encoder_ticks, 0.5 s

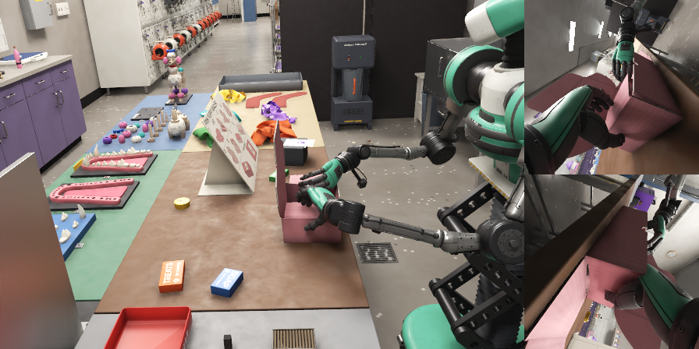R joints 12 23 -20 107 44 -31 -95, 581 -107 852, 93 -6 -37, 7 100 2, 0, tips 15 42 125, 21 54 126, 4 54 126, -13 51 121, -27 51 110. L joints 30 22 -14 85 92 -62 -97, 585 95 877, 54 -47 -70, 7 86 -51, 61, tips 15 -9 124, 20 -85 125, 4 -84 125, -13 -85 121, -28 -87 109. Torso joints 243. Base. Camera 663 1177 1476, 4 -92 -40, -100 -2 -5
2189,2312,1824,3261,2545,1696,963,0,15,42,125,21,54,126,4,54,126,-13,51,121,-27,51,110,2393,2302,1894,3012,3089,1344,944,61,15,-9,124,20,-85,125,4,-84,125,-13,-85,121,-28,-87,109,243,0,0,2048

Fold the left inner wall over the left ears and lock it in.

2186,2332,1803,3243,2585,1755,916,0,18,64,115,20,43,120,4,48,122,-12,48,120,-27,51,110,2409,2315,1859,3034,3024,1360,979,60,15,-9,125,21,-84,125,4,-84,125,-13,-85,121,-28,-87,109,242,0,0,2048
